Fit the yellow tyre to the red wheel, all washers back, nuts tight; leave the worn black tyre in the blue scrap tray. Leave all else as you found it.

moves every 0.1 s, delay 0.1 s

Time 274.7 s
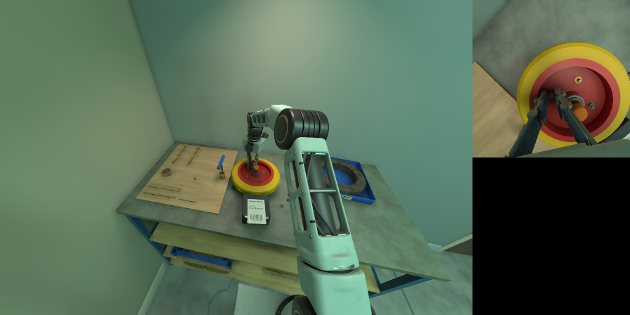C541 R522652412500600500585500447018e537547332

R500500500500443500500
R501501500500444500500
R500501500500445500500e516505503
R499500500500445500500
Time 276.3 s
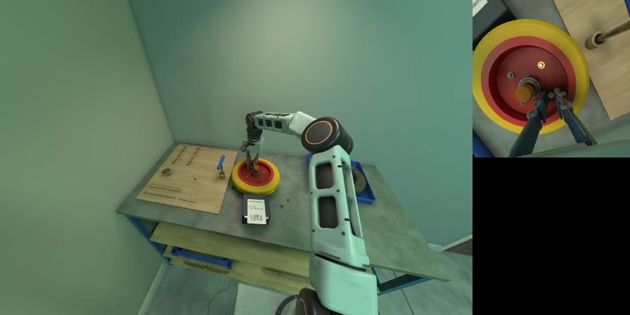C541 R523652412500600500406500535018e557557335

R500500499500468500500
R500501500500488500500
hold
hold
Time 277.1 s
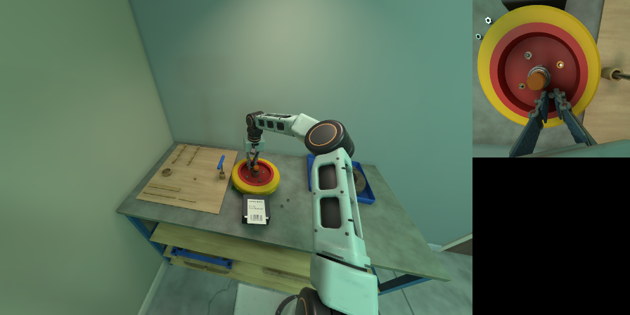C541 R522652412500600500401500489013e559559335

R500500500500555500500
R500500500500555500500e493494498
R500500500500556500500
R500500500500556501500
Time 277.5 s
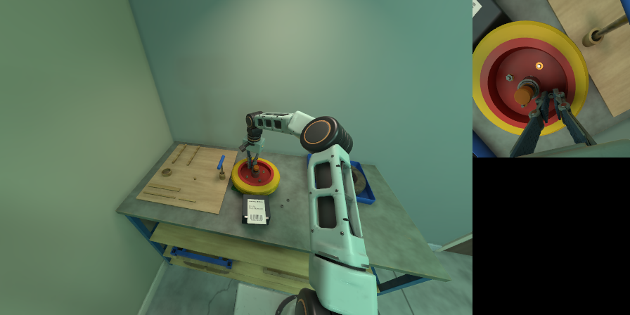C541 R523652412500600500419500559012e556556335

R500500500500555501500
R500500500500556500500
R500500500500556500500
R500500500500555500500
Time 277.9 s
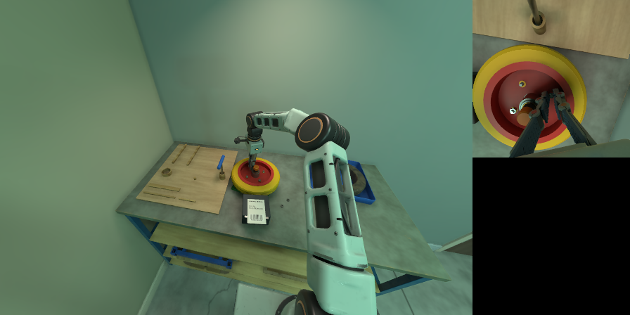C541 R522652412500600500490500599012e551553334

R500500500500556500500
R500500500500556500500
R500500501500556500500e490497499
R500500501501555501500
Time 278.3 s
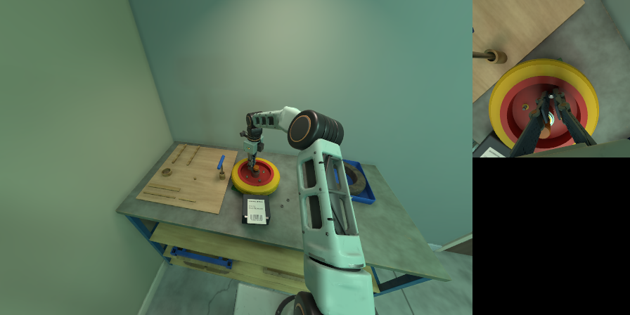C541 R522652412500600500567500574012e546550334

R500500501501555501500
R500500501500555500500
R500500501500556500500
R500500501501556500500
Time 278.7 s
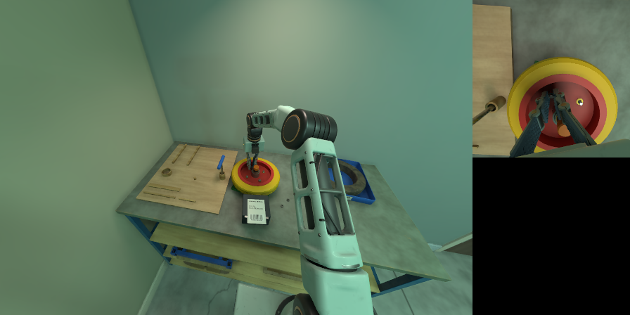C541 R522652412500600500600500501012e541549333

R500500501501556500500
R500500501501556500500
R500500501501556500500
R500500501501555500500
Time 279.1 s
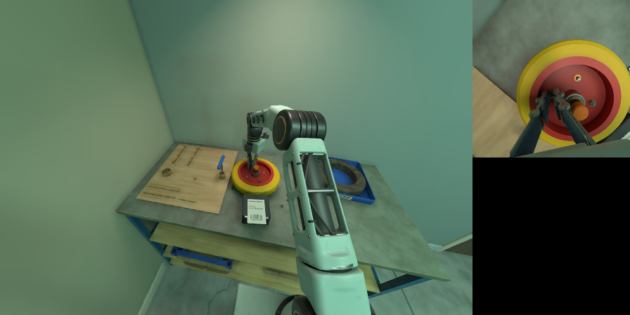C541 R522652412500600500567500426012e535548333

R500500500501556500500e490498498
R500500500501555500500
R500500500501556500500
R500500500501556500500
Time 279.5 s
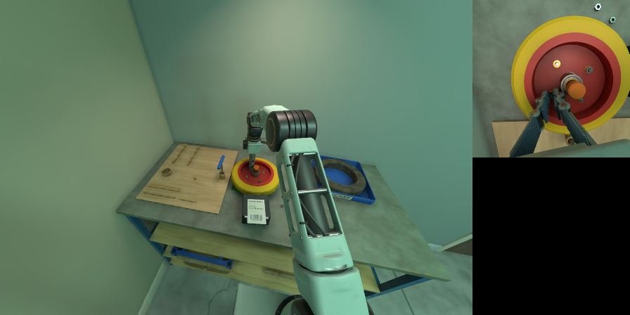C541 R522652412500600500491500400012e530548332

R500500500501556500500
R500500500501556500500
R500500500501556500500
R500500500500552500500
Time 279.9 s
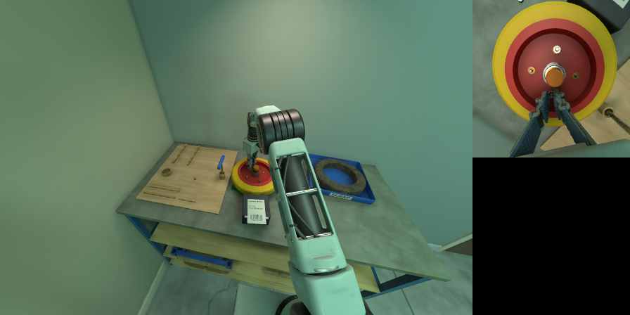C541 R522652412500600500420500440012e524548331

R500500500500532500500
hold
R500500500500502500500
hold
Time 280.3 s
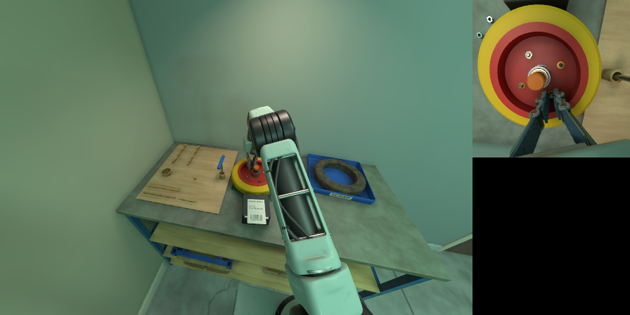C541 R522652412500600500401500486012e520549331

hold
R500499500500498500510
R500499500500494500506
R500499500500476500500
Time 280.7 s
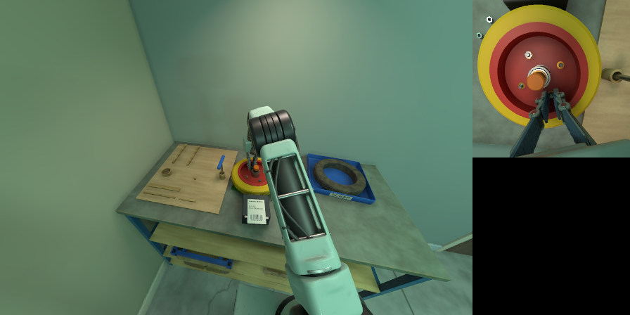C541 R522652412500600500401500485014e520549331

R500500500500456500500
R501500500500446500500
R501500500500444500500
R500500500500444500500
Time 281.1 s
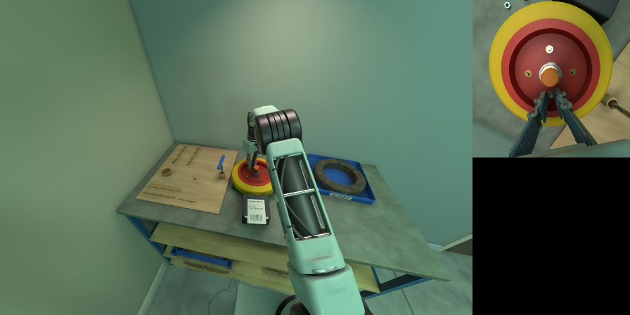C541 R522652412500600500423500436018e524548331

R499500500500444500500
R500500500500444499500e516499502
R501500500500444499500
R500500500500444500500
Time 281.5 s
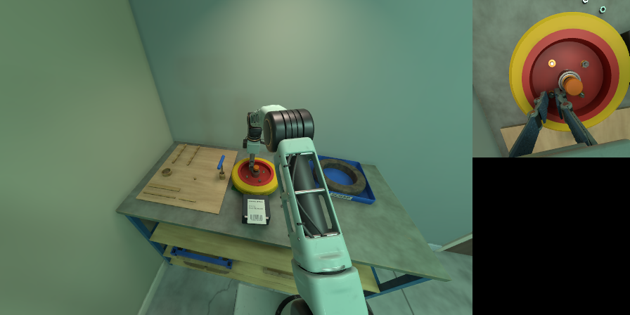C541 R522652412500600500497500400018e530547332

R500500500499444500500
R500500500499444500500
R500500500500444500500
R500500500500445500500
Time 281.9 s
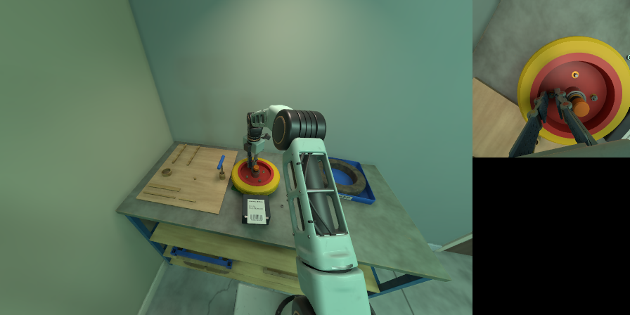C541 R522652412500600500572500431018e536548332

R500500500500445499500
R500501500500444499500
R500500500500444500500
R500500499499444500500
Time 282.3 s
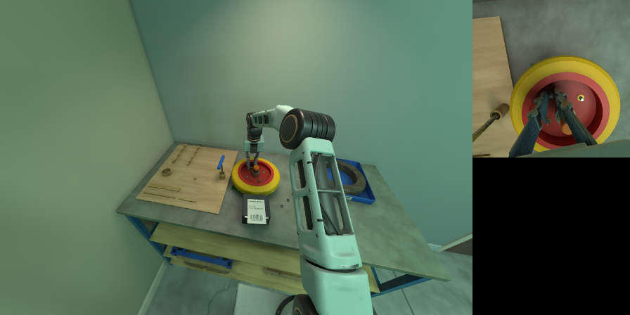C541 R522652412500600501600500507018e541548333

R500500500500444500500
R500500500500444500500
R500500500500444499500e515507502
R500500500500445499500
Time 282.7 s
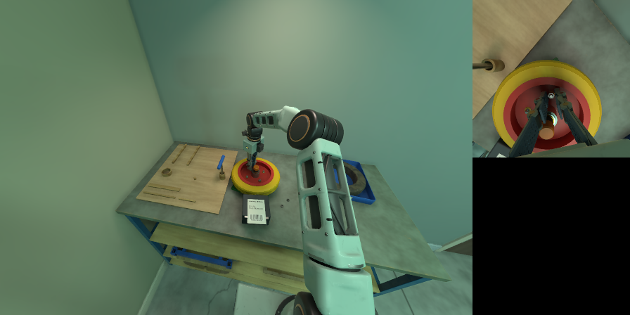C541 R522652412500600500562500579018e547550333

R500500500500445500500
R500500500500445500500
R500501500500443499500
R500500500500444499500
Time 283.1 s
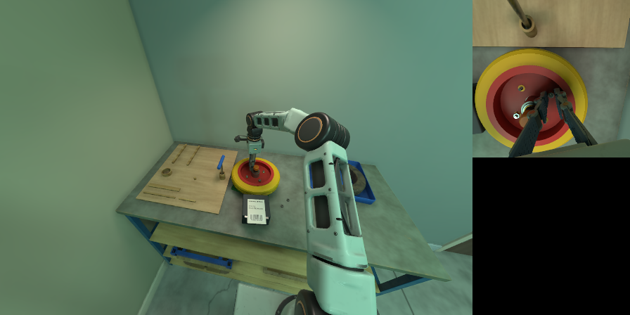C541 R522652412500600500483500599018e552553334

R500500500500445500500
R501500500500445500500
R500500500500444499500
R500500500500444499500
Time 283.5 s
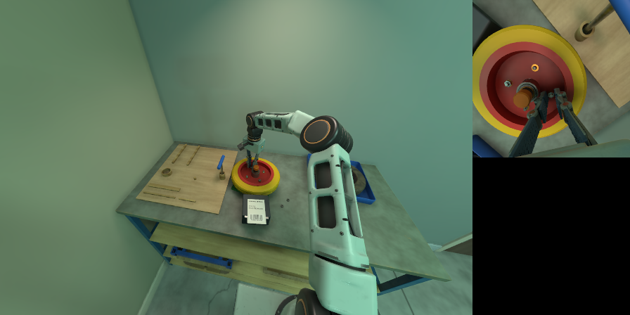C541 R522652412500600501416500554018e556556335

R500500500500448500500e510510503
R500500500500468500500
R500501500500488500500
R499500500
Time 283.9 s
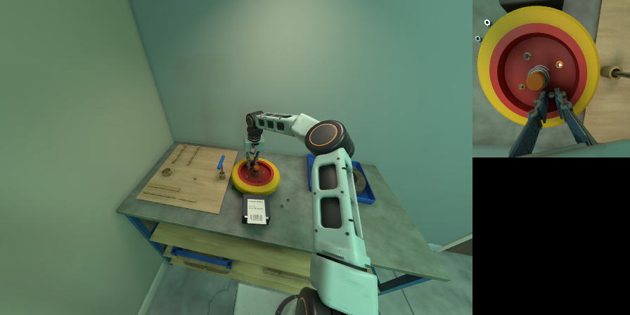C541 R523652412500600500401500488018e560559335

hold
hold
hold
R500500500500501500496
R500500500500506500482
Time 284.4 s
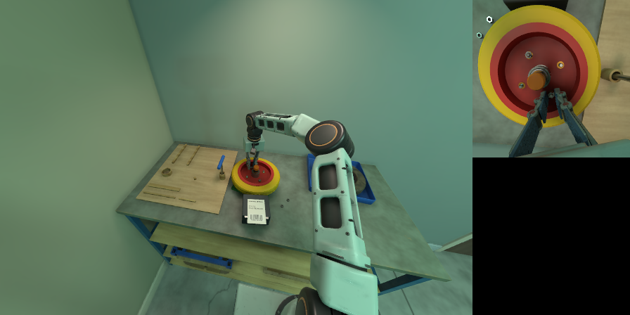C541 R522652412500600500401500486018e560559335

R500500500500524500500
R500500500500544500500
R500500500500554500500
R500500500500555500500
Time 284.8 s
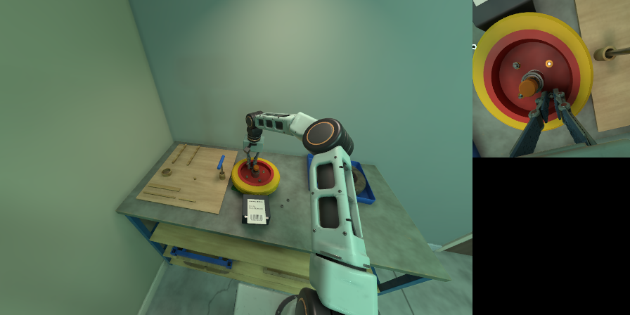C541 R522652412500600500405500530012e558558335

R500500500500556501500
R500500500500556501500e493494499
R500500500500555500500
R500500500500555500500
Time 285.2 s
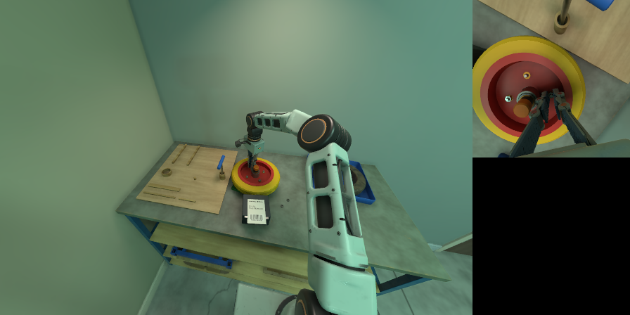C541 R522652412500600500458500591012e554555335

R500500500500556500500
R500500500500555500500
R500500500500556500500
R500500500500555501500
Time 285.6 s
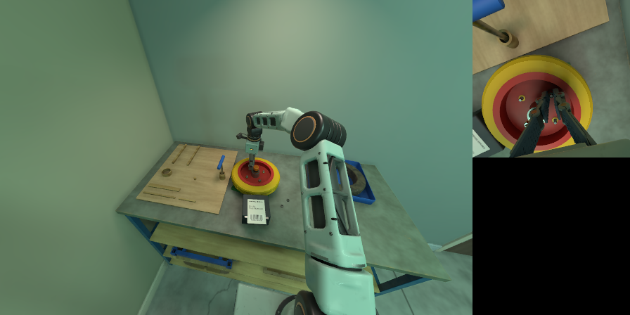C541 R522652412500600500539500592012e549552334

R500500500501555501500
R500500501501556500500e491496498
R500500501500555500500
R500500501500555500500
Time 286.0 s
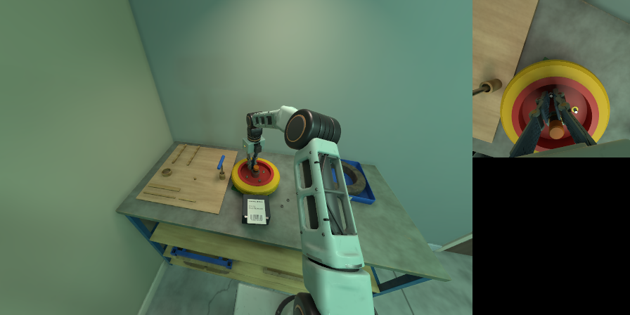C541 R522652412500600500594500533012e544549333

R500500501500555500500
R500500501500555500500
R500500501501555500500
R500500501501555500500
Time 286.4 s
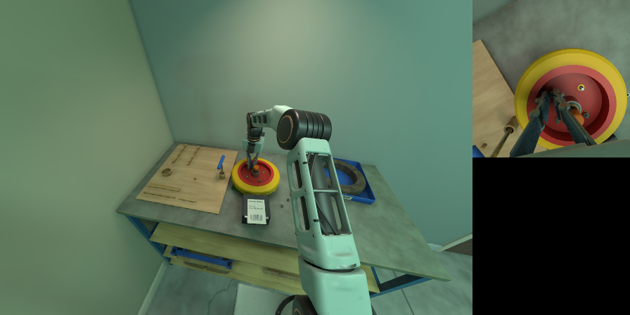C541 R522652412500600500588500453012e539548333

R500500501501555500500
R500500501501556500500
R500500500501555500500
R500500500501555500500
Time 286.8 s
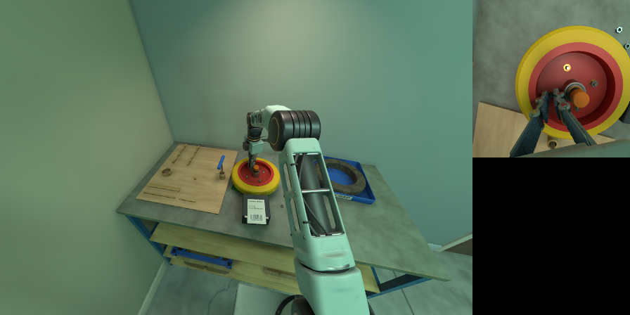C541 R522652412500600500525500403012e533548332

R500500500501556500500
R500500500501556500500
R500501500501556500500
R500501500501555500500e491501499
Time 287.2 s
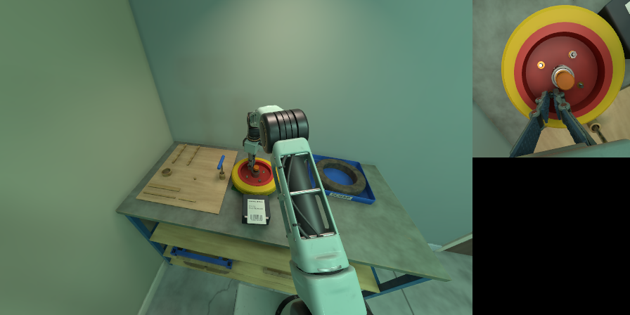C541 R522652412500600500446500416012e527548332

R500501500500556500500
R500501500500552501510
R500500500501533500507
R500500500500512500500
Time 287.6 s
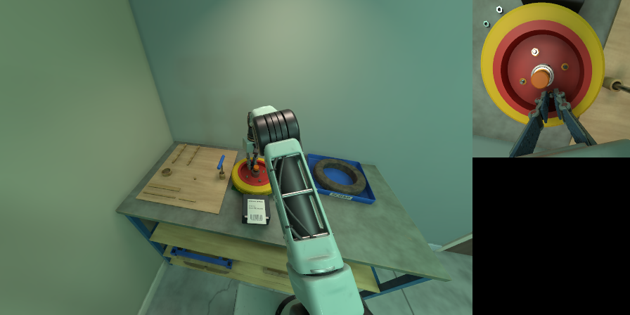C541 R522652412500600500403500477018e522548331

R500500500
hold
hold
hold
R500485500500493500500
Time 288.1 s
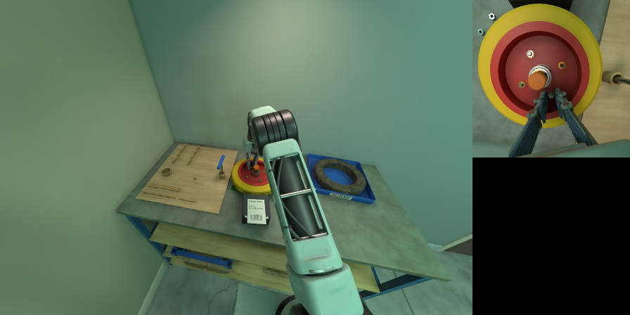C541 R522652412500600500402500482019e522549331

R501469499500484500500
R505458495500470500500
R511459489500459499500
R523472479500455499500
